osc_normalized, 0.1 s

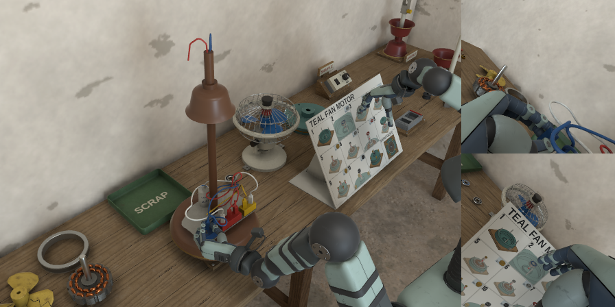R 500 -241 313, 0 0 -100, 100 0 0, 81, tips 13 -10 103, 18 89 104, 3 90 105, -11 90 102. L 554 314 166, 94 -35 -3, -35 -94 1, 7, tips 11 -28 104, 20 -46 106, 6 -49 105, -8 -36 48. Camera -159 769 1060, 63 -47 -61, -60 -80 0

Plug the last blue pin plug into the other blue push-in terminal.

[0.000, 0.000, 0.000, 0.000, 0.000, 0.000, -1.00, 0.000, 0.000, 0.000, 0.000, 0.000, 0.000, 0.000, 0.000, 0.000, 0.000, 0.000, 0.000, 0.001, -0.002, -0.003, -0.046, 0.020, 0.000, 1.00, 0.000, 0.000, 0.000, 0.000, 0.000, 0.000, 0.000, 0.000, 0.000, 0.000, 0.000, 0.000]
